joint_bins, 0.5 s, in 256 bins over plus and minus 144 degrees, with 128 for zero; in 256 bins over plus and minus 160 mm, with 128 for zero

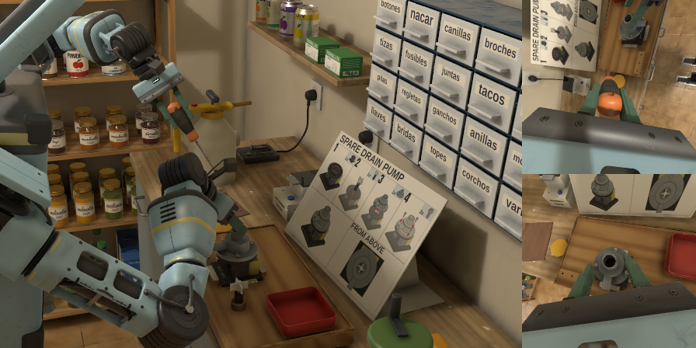R joints 58 16 -56 115 -152 94 44, 467 -7 167, 58 26 -77, 42 -91 0, 55. L joints 131 65 -104 128 -87 66 149, 413 224 332, 48 -29 -83, -86 2 -51, 32. Torso joints 518. Base. Camera 79 -1225 877, 32 85 -42, 94 -33 3

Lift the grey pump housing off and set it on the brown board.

128 128 128 128 128 128 128 127 128 137 130 128 129 128 122 0 128 128 128 128
